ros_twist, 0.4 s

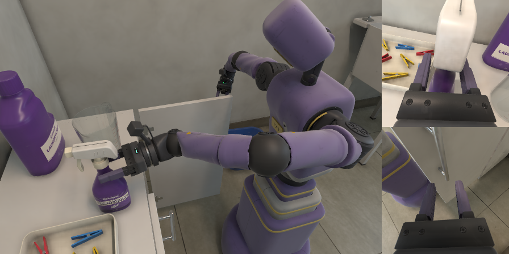R 125 -448 704, 51 72 -48, 82 -58 -1, 30. L 620 64 946, 99 14 -9, 14 -99 0, 42. Camera 524 456 1381, -20 -73 -66, -96 26 0

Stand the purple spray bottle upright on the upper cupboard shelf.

right_twist: {linear: {x: 0.000, y: 0.000, z: 0.000}, angular: {x: 0.00, y: 0.00, z: 0.00}}
right_gripper: {position: 0.030}
left_twist: {linear: {x: -0.001, y: -0.001, z: 0.000}, angular: {x: 0.00, y: 0.00, z: 0.00}}
left_gripper: {position: 0.002}
